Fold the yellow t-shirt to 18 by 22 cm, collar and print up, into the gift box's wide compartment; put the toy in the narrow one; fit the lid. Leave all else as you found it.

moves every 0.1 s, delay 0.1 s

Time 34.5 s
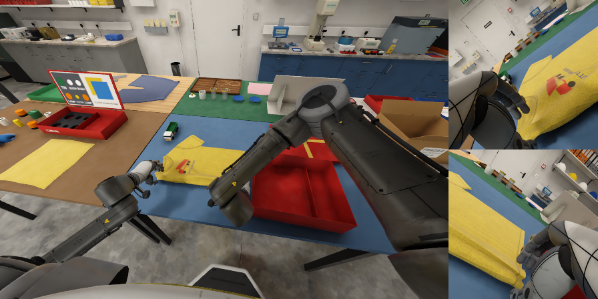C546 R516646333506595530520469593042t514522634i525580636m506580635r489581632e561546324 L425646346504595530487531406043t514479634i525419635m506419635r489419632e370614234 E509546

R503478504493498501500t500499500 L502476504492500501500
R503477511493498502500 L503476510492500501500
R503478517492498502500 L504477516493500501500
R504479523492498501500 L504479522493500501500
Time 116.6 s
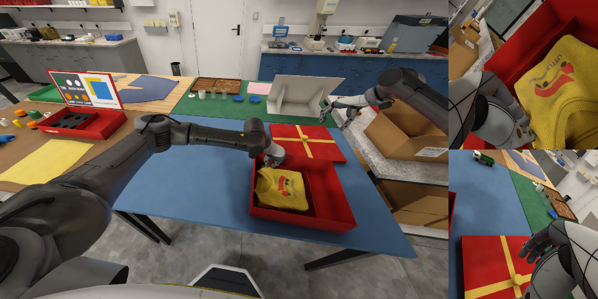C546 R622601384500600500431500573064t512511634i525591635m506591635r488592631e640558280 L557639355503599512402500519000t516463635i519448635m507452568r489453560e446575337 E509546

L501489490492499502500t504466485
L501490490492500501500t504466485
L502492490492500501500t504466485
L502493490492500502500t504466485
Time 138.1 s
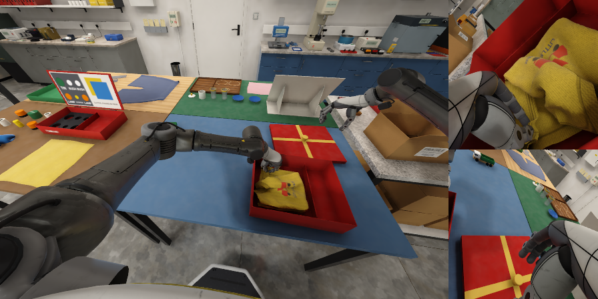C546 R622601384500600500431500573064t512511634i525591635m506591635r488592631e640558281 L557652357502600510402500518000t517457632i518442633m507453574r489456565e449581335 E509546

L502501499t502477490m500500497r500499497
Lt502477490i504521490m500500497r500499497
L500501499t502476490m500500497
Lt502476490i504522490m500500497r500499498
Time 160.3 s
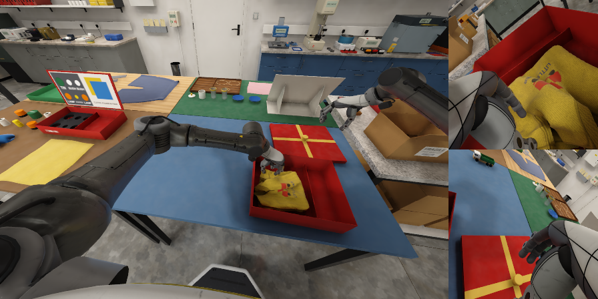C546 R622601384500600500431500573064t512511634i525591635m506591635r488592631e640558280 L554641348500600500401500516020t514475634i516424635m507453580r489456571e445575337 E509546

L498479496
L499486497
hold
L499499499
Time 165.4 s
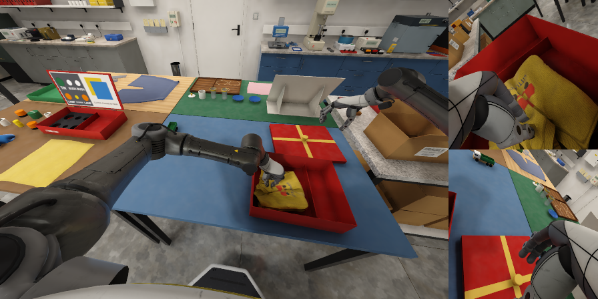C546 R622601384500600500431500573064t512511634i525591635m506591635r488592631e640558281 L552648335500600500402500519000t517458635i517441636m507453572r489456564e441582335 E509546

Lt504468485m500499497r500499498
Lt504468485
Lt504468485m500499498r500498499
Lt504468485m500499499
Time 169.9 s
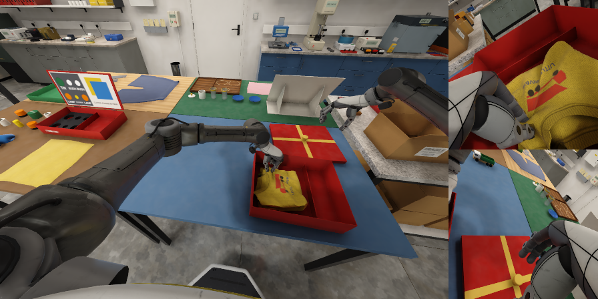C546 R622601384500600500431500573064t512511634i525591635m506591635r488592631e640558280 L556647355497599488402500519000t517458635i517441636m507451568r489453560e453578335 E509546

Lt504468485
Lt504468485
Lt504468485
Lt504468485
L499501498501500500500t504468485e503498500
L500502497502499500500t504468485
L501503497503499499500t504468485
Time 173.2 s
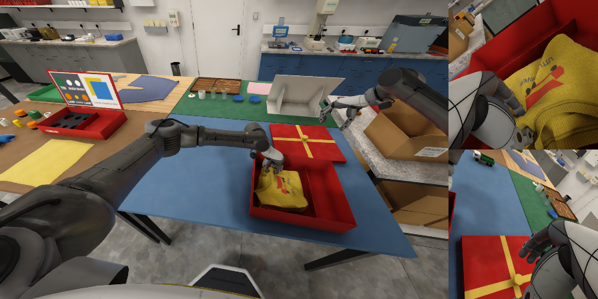C546 R622601384500600500431500573064t512511634i525591635m506591635r488592631e640558280 L557650354499600495402500518001t517460632i518433633m507453573r489456565e453578335 E509546

Lt499503501i499497501r500499498
Lt499502501m500499500r500499500
Lm500500502r500500502
Lm500500504r500501503
Lt500501501i500499501m500501504r500501504
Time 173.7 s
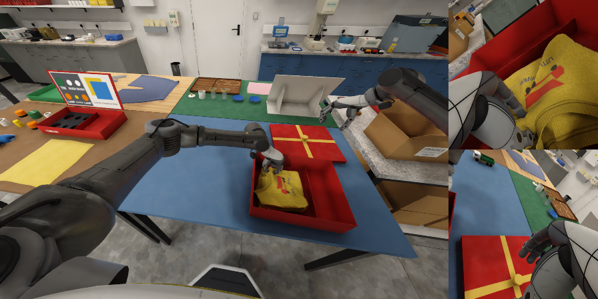C546 R622601384500600500431500573064t512511634i525591635m506591635r488592631e640558280 L557650354499600495402500518006t516464633i517430634m507452572r489455564e453578335 E509546

Li500499501m500500504
Lt500501500r500500503
Lm500500502
Lm500500502
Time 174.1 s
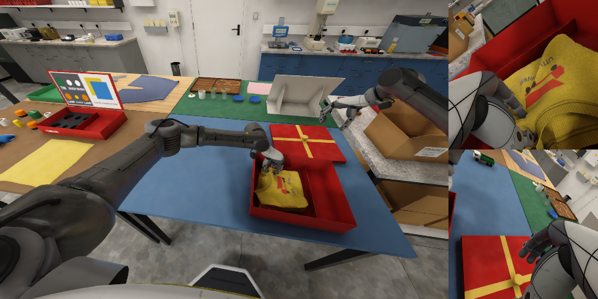C546 R622601384500600500431500573064t512511634i525591635m506591635r488592631e640558280 L557650354499600495402500518007t516464634i517429635m507453577r489456568e453578335 E509546

L499495499501500500500r500500501
L499489499502500499500
L499481498503500499500
L498475498503500499500
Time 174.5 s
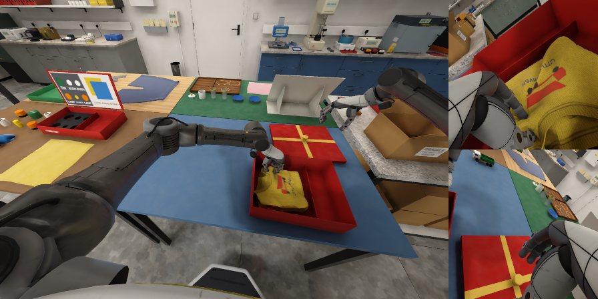C546 R622601384500600500431500573064t512511634i525591635m506591635r488592631e640558280 L557647354499600497402500518008t516465634i517429635m507453578r489456569e452577336 E509546

L497471498502500499500t499503501i499501500m500500502r500501502
L497469497501500500500t498508500i499497500
L495468496t498511500i499494500e496479505
L493470494t498512500i500491500
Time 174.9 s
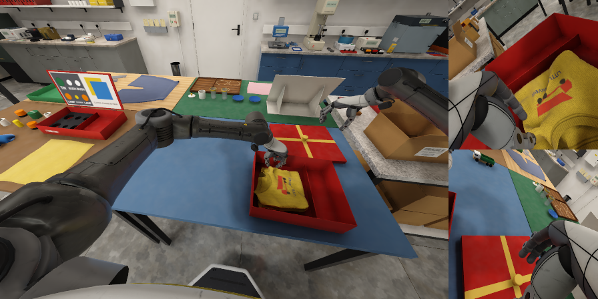C546 R622601384500600500431500573064t512511634i525591635m506591635r488592631e640558280 L557634353500600500402500518013t515470634i516427635m507453580r489457571e449571338 E509546

L490471493i500493500
L488473492
L486475492i500498500
L483478491
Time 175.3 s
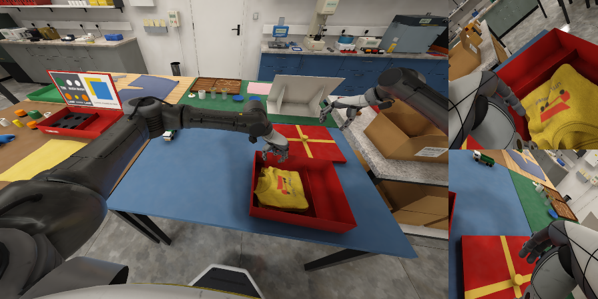C546 R622601384500600500431500573064t512511634i525591635m506591635r488592631e640558280 L553622350500600500402500518027t514480634i516419635m507453580r489457571e443563339 E509546

L483482492
L486487493
L491493495
L496497498
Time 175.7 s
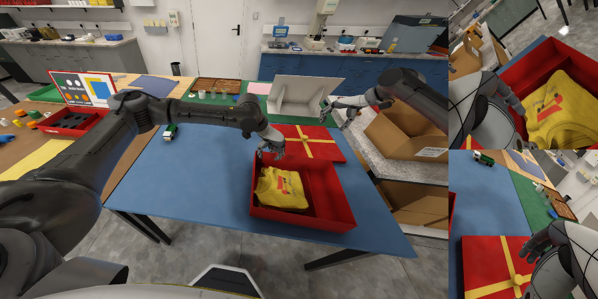C546 R622601384500600500431500573064t512511634i525591635m506591635r488592631e640558281 L547615347500600500402500518028t514480634i516419635m507453580r489457571e436559339 E509546

hold
hold
hold
hold
Rt500499500i499502500m500498500
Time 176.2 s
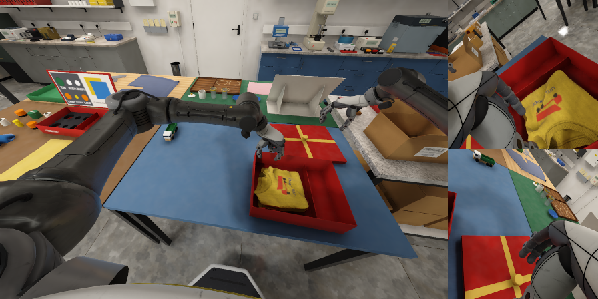C546 R622601384500600500431500573064t512511634i525591635m506591635r488592631e640558280 L546615347500600500402500518028t514480634i516419635m507453580r489457571e435558339 E509546

Rt499494501i497508501m499483493r500489498
Rt498486501i495513501m499463473r499470485
Rt498484500i494513500m500462455r500455461
Rt498486498i494512498m500479459r501465449
Ri498508498r502484462
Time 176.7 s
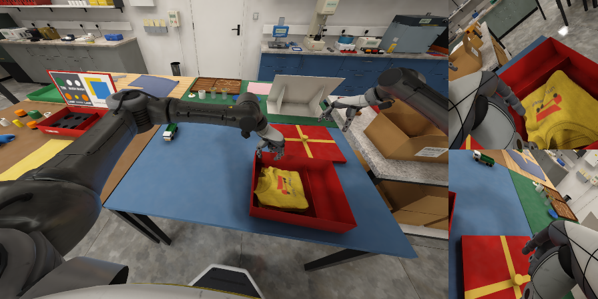C546 R622601384500600500431500573066t510497635i520604636m505554607r488558614e640558280 L546615347500600500402500518028t514480634i516419635m507453580r489457571e435558339 E509546

Ri498504499m501497492r501497482
Rm501498495r500500493
Ri499500500r500501495
Rt501503501 Lt500498500i500501500
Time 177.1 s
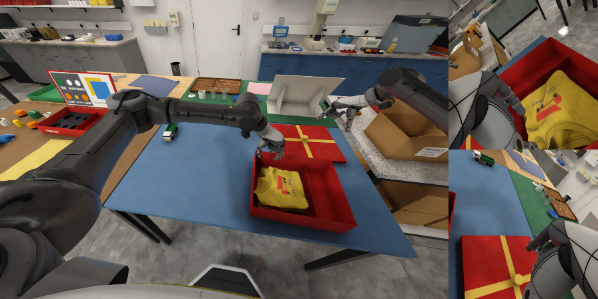C546 R622601384500600500431500573073t509490633i516612634m507547583r489542575e640558280 L546615347500600500402500518028t514480634i516419635m507453580r489457571e435558339 E509546

R495499497500499500500t501506501i500496501 L497499499t501495500i500504500
R491499494501497499500t502509501i500493501 L495498499501500500500t501494500i500505500
R487499492501496499500t502510500i500491501 L493497500t501495500i500505500
R483500490501496499500t502510500i500490500 L492496500502500499500t500497499i500504499
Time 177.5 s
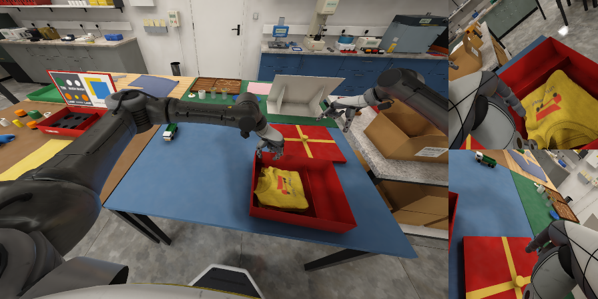C546 R620601383501600501429500570062t510498634i516606636m507547581r489543571e641559279 L545615348500600500402499518021t514475634i516423636m507453580r489457571e434558339 E509546

R479501488501495499500t502510500i500490500e502501497 L490496501t500501500i500501500
R476502487502493499500t502510500i500490500e503500495 L487496501502500499500t500499500i500502500
R473503486502492499500t502510500i500490500 L486495502t501493499i501508499m500500498r500499498
R472504484501492499500t502510500i500489500 L486495502502500500500t500501500i499500500m500500499r500500499
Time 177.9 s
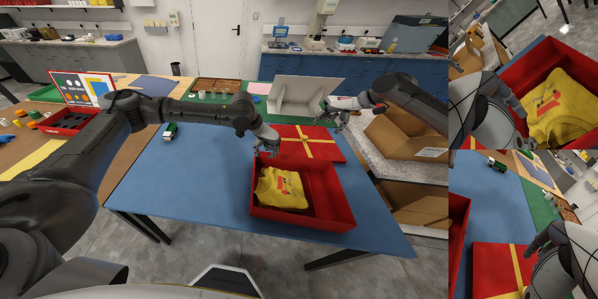C546 R612602379502600503424500565046t512509634i516594636m507547581r489543571e643558276 L541613349501600503402500518019t515474634i516425635m507453580r489457571e430557339 E509546

R471505485501492499500t502510500i500489500 L486495502503500500500t500501500i500499500m499500501r500500501e488495498
R471506486502492499500t502509500i500489500 L485497502r500500501e489496498
R472506486502491499500t501507500i500495500 L485497503502500499500i500499500e489496498
R472507487502491499500t501506500i500494500 L485497502503501499500e487499497
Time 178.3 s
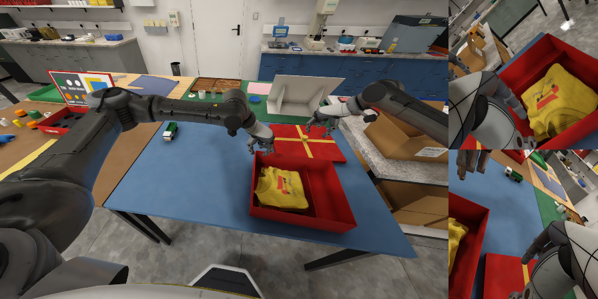C546 R600605373504600506417500555026t514521634i516580636m507547581r489543571e644560274 L535612350501600506402500518017t515473634i517426635m506453580r489457571e424555338 E509546

R472507487502492499500t499500500i500494499m500500499 L485498502e489501497
R472507487502492499500i500499500 L485499502501500500500e489499497
R472509488502492499500t500501500i500499500 L485499502501500500500
R472510489503493500500t500505499i500496499 L485499503501500500500
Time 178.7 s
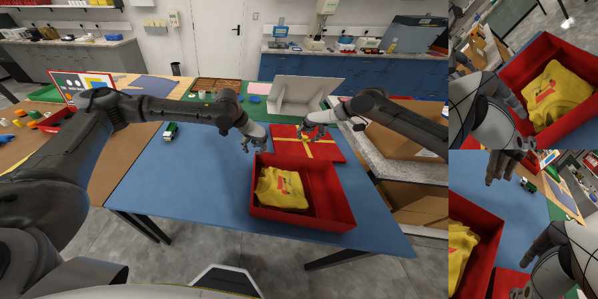C546 R588608367505599510410500544020t514524634i517574635m507547580r489543571e644562274 L529611352502600509402500519017t515473634i517426635m506453581r489456571e418555336 E509546

R473511489503494500500t500501500i500499500m500500501 L485499503
R473512489503493499500t499500500 L486499502
R473514489504493499500t500505499i500495499m500500499r500500499 L486499503
R474515489504493499500t500501500i499500500m499500500r500500501 L485499503
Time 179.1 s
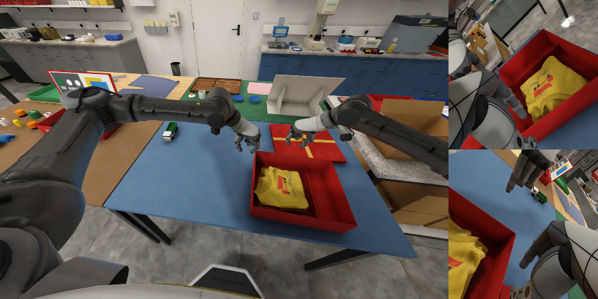C546 R577613363505599515406500534018t515526634i517574635m507547580r489543571e643567275 L523611353502599510402500519017t515473634i517426635m506453581r489456571e413554335 E509546

R475515490504493499500r500500501 L485499503
R475515491503494499500i500503501m500500501 L486500502
R479514493503495499500 L488500502
R482512494503495499500r500500499 L490499502
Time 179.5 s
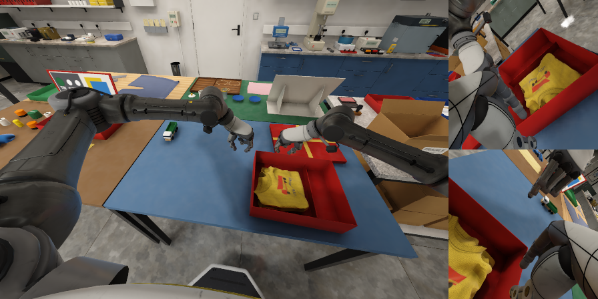C546 R566621359505598521403500525016t515527634i516574635m507547580r489543572e641573276 L517611355502599510402500519017t515473634i517426635m506453581r489456571e408554333 E509546

R486510495502496499500 L492499501
R489507495501497500500 L494499500
R493504497501498500500 L496499500
hold
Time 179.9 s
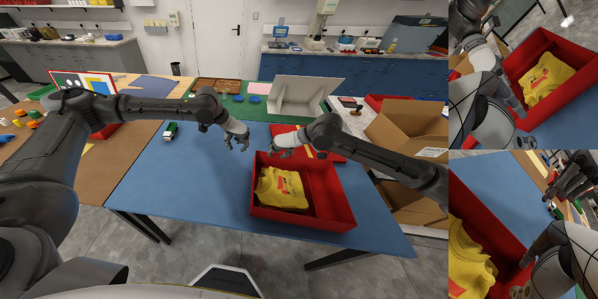C546 R559625358505597524402500519017t515527634i517574636m507547580r489543571e639576277 L514611356502599510402500519017t515473634i517426635m506453581r489456571e405553332 E509546

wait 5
R500499499
hold
R500499499
hold
hold
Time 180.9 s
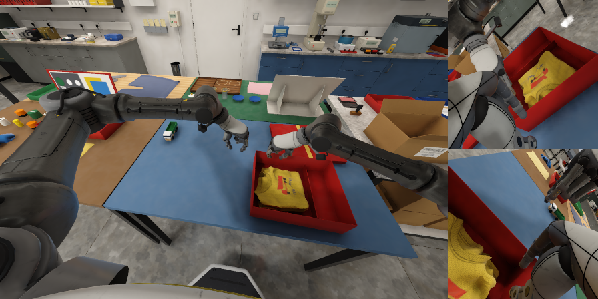C546 R559626358505597524402500518017t515527634i517574636m507547580r489543571e639577277 L514611356502599510402500519017t515473634i517426635m506453581r489456571e405553332 E509546

R499503498499500500500
R499509498
R498514498498500501500
R498517497497500501500
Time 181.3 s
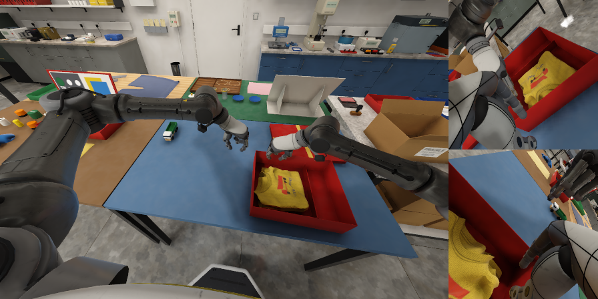C546 R559629357504597523402500518017t515527634i517574636m507547580r489543571e639578277 L514611356502599510402500519017t515473634i517426635m506453581r489456571e405553332 E509546

R498519497496501501500
R498520497496501501500
R499519498497500500500
R499519499497500500500
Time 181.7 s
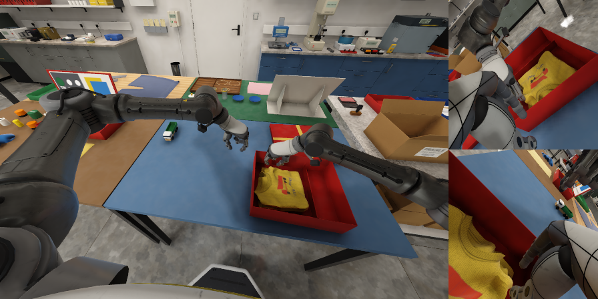C546 R558639356503599517402500519017t515527634i517574636m507547580r489543571e636583278 L514611356502599510402500519017t515473634i517426635m506453581r489456571e405553331 E509546

R500519499
R500518499
R500515499500500500500
R499510499
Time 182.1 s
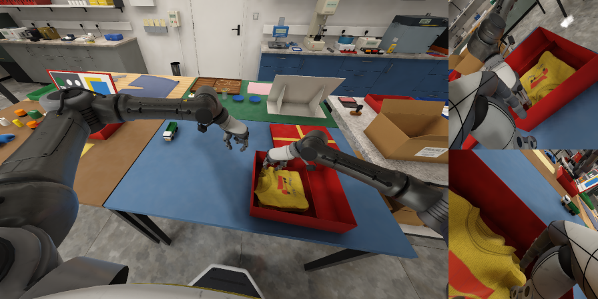C546 R559646356503599515402500519017t515527634i517574636m507547580r489543571e635586278 L514611356502599510402500519017t515473634i517426635m506453581r489456571e405553331 E509546

R499505499
hold
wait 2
Rt501503500i500496500
Rt501504500i500494500
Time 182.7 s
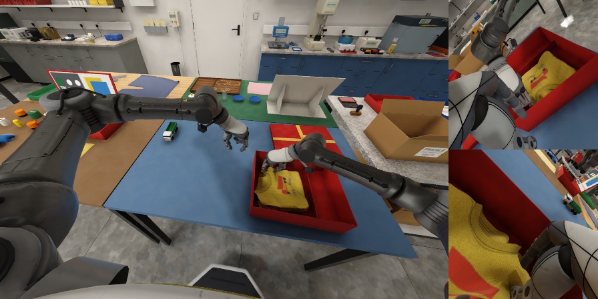C546 R558649356503599515402500519017t515527634i517574636m507547580r489543571e634588277 L514611356502599510402500519017t515473634i517426635m506453581r489456571e405553332 E509546

Rt501504500
Rt500504500i500494499
Ri500494499
Rt500504500i500494500
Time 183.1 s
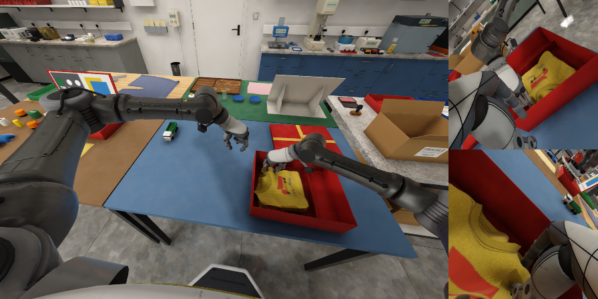C546 R558649356503599515402500519010t515531634i517568636m507547580r489543571e634588277 L514611356502599510402500519017t515473634i517426635m506453581r489456571e405553332 E509546

Rt501504500
Rt501504500i501496500
Rt501504500i501494500
Rt501504500i501494500
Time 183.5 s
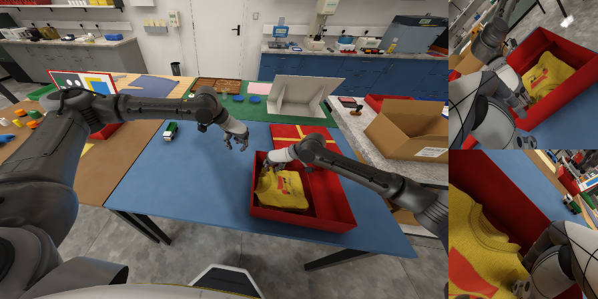C546 R558649356503599515402500519003t516535634i517563636m507547580r489543571e634588277 L514611356502599510402500519017t515473634i517426635m506453581r489456571e405553332 E509546

Rt501505500i501494499
Rt501505500i501492498
Rt501506499
Rt501506499i500497499
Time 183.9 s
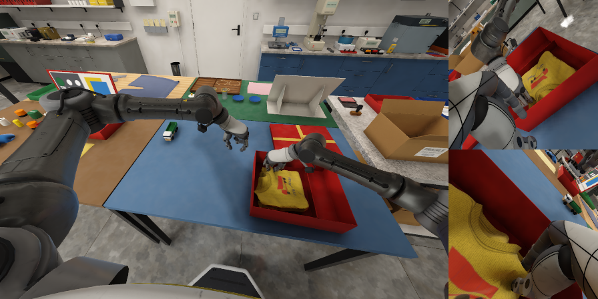C546 R558649356503599515402500519000t516537635i518559636m507547580r489543571e634588277 L514611356502599510402500519017t515473634i517426635m506453581r489456571e405553332 E509546

Rt501514496i502487496m500500499r500500499
Rt503525491i505476490m500500497r500500497
Rt504532486i507467484m500500496r500500497
Rt504533486r500500497
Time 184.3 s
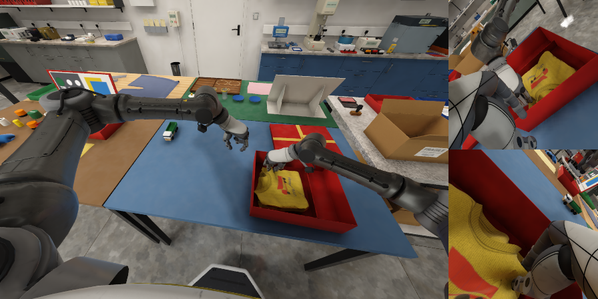C546 R558648356503599515402500519000t516538635i518557636m507547578r489544569e634588277 L514611356502599510402500519017t515473634i517426635m506453581r489456571e405553332 E509546

Rt504533486m500500497r500500497
Rt504533486i506468484m500500497r500500497
Rt504533486m500500497r500500497
Rt504533486m500500497r500501497
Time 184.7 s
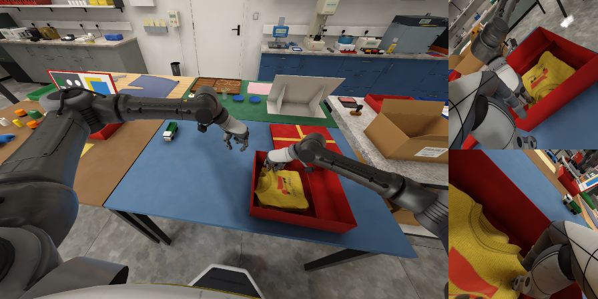C546 R558648356503599515402500519000t517539635i518557636m507547574r489544565e634588277 L514611356502599510402500519017t515473634i517426635m506453581r489456571e405553332 E509546

Rt504533485m500500497r500501497
Rt504533485m500500497
Rt504533485m500500497r500501498
Rt504533485m500501497
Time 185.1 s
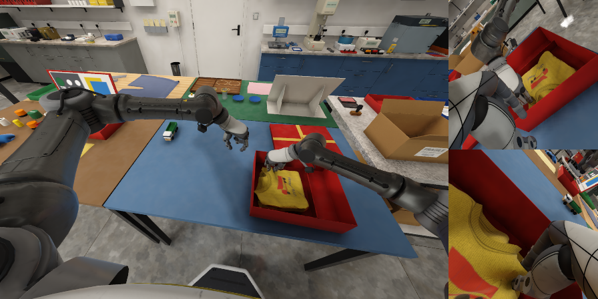C546 R558648356503599515402500519000t517539635i518557636m507547570r489545562e634588277 L514611356502599510402500519017t515473634i517426635m506453581r489456571e405553332 E509546

Rt504533485r500501499
Rt504533485m500501499r500501499
Rt504533485m500501499
Rt504533485
Rt504533485
Rt504533485
Rt504533485
R500497499t504533485
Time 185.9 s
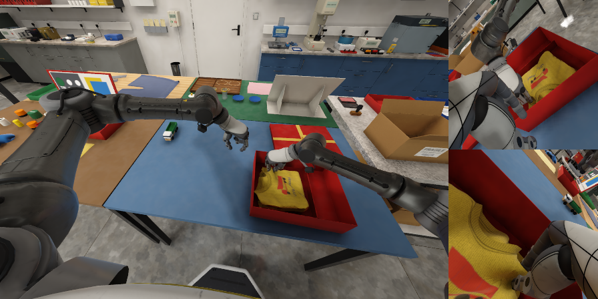C546 R558648356503599515402500519000t517539635i518557636m507549567r489546560e634588277 L514611356502599510402500519017t515473634i517426635m506453581r489456571e405553332 E509546

R500494499t504533485
R500490499t504533485
R501486499t504533485
R502483499t504533485
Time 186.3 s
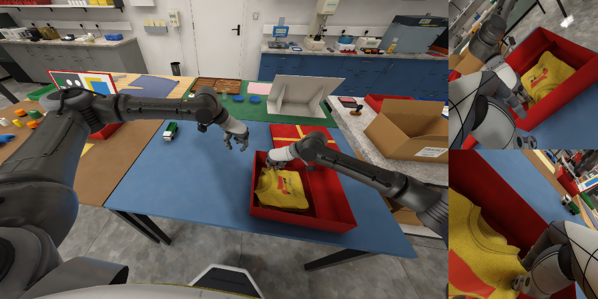C546 R559646356503599515402500519000t517539635i518557636m507549567r489546560e635587277 L514611356502599510402500519017t515473634i517426635m506453581r489456571e405553331 E509546

R503481498t504533485
R505479498498500500500t504533485
R507476499495500501500t504533485
R508474499494499502500t504533485
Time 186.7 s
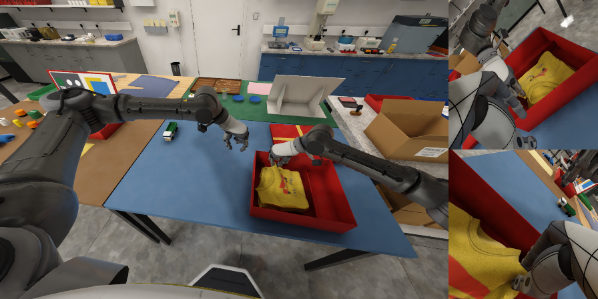C546 R561636356502599512402500519000t517539635i518557636m507549567r489546560e637580278 L514611356502599510402500519017t515473634i517426635m506453581r489456571e405553332 E509546

R510474499494499501500t504533485
R513475499494500501500t504533485
R514478498493500501500t504533485e502483505
R515480498495500502500t504533485
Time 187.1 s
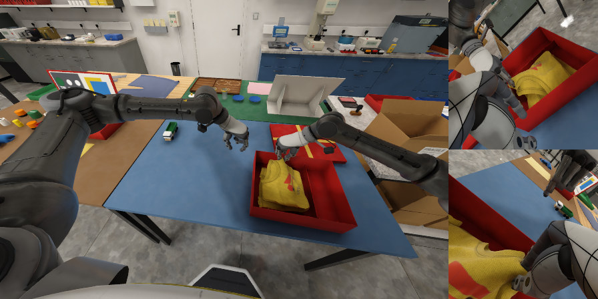C546 R566627355500600504402500518000t517539635i518557636m507549567r489546560e639575278 L514611356502599510402500519017t515473634i517426635m506453581r489456571e405553331 E509546

R517483498498500503500t504533485
R520485496500500504500t504533485
R522485495500500504500t504533485
R524486495500500504500t504533485
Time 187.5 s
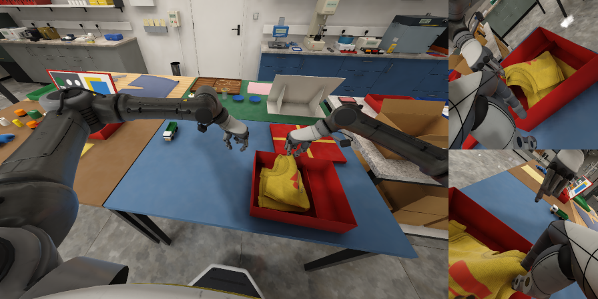C546 R574619354495600501402495518000t517539635i518557636m507549567r489546560e642570275 L514611356502599510402500519017t515473634i517426635m506453581r489456571e405553331 E509546

R524488495500500505500t504533485
R525490495501500505500t504533485
R526493495501500504500t504533485
R525496494500500505500t504533485
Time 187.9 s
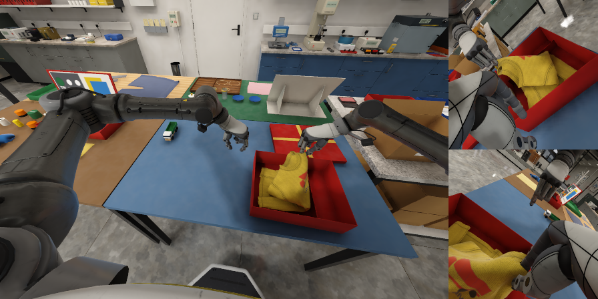C546 R585615352488599503402488518000t517539635i518557636m507549567r489546560e646567269 L514611356502599510402500519017t515473634i517426635m506453581r489456571e405553331 E509546

R525498495500500505500t504533486
R524499495501500505500t504533486e504499491
R524501494501500505500t504533485
R523502494501500505500t504533485
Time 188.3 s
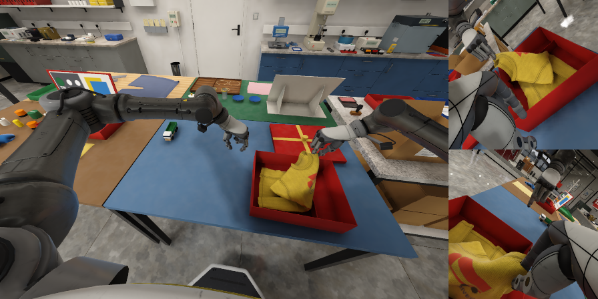C546 R596614350480598504404480518000t517539635i518557636m507549567r489546560e649567263 L514611356502599510402500519017t515473634i517426635m506453581r489456571e405553331 E509546

R521503495500500504500t504533485
R519503496500500504500t504533485
R516504496500500503500t504533485
R513503496501500502500t504532485
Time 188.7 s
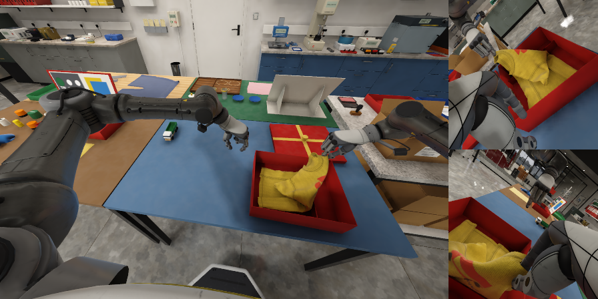C546 R605616349473596505406473518000t517540635i518557636m507549567r489546560e650568259 L514611356502599510402500519017t515473634i517426635m506453581r489456571e405553332 E509546

R510503496500500502500t504532485
R505502497t504532485
R501500499t504532486
Rt504532486
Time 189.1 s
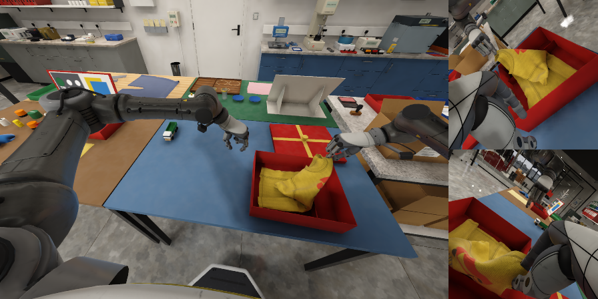C546 R609617348471596505406470518000t517540635i518557636m507549567r489546560e650570258 L514611356502599510402500519017t515473634i517426635m506453581r489456571e405553332 E509546

Rt504532486
R499498499t504532486
Rt504532486
Rt504532486
Rt504532486
Rt504532486 Lt500501500i500499500
Rt504532486 L502499498
Rt504532486 L508500498
